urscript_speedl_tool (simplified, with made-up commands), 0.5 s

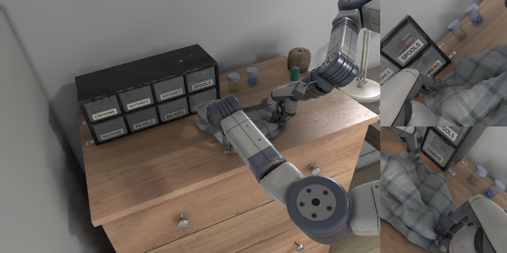R 184 537 658, -13 99 -4, -58 -5 81, 0, tips 15 44 122, 20 55 126, 4 50 124, -13 48 122, -28 50 109. L 19 534 638, -3 98 22, 17 22 -96, 96, tips 15 12 122, 21 -102 126, 4 -105 125, -13 -105 122, -28 -100 105. Camera 558, -8 62 78, 99 12 0

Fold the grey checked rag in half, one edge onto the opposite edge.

right: speedl(in_tool([0.000, 0.000, -0.001, 0.00, 0.00, 0.00]), a=5)
right: rq_move(255)
right: set_thumb([0.000, 0.000, 0.000])
right: set_index([0.000, 0.000, 0.000])
right: set_middle([0.000, 0.000, 0.000])
right: set_ring([0.000, 0.000, 0.000])
right: set_little([0.000, 0.000, 0.000])
left: speedl(in_tool([-0.001, 0.001, -0.008, 0.05, 0.00, 0.00]), a=5)
left: rq_move(5)
left: set_thumb([-0.001, 0.002, 0.001])
left: set_index([0.000, 0.000, 0.000])
left: set_middle([0.000, 0.002, 0.000])
left: set_ring([0.000, 0.000, 0.000])
left: set_little([0.000, 0.000, 0.000])
